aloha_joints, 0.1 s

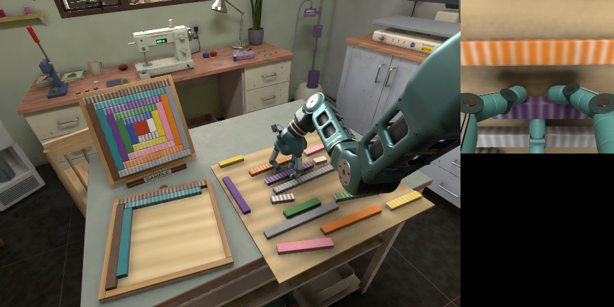R joints 37 19 79 40 -91 101, 454 -195 23, 0 0 -100, -70 -71 0, 30, tips 0 -22 152, 20 11 151, -21 12 152. Torso joints 731. Base. Camera 73 330 583, 64 -48 -60, -64 -76 -7
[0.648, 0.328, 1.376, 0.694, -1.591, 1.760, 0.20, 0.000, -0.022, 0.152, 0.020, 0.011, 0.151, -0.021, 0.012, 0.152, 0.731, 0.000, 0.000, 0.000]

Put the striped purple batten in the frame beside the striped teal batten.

[0.648, 0.329, 1.450, 0.697, -1.647, 1.809, 0.10, 0.000, -0.019, 0.150, 0.015, 0.009, 0.150, -0.015, 0.009, 0.150, 0.731, 0.000, 0.000, 0.000]
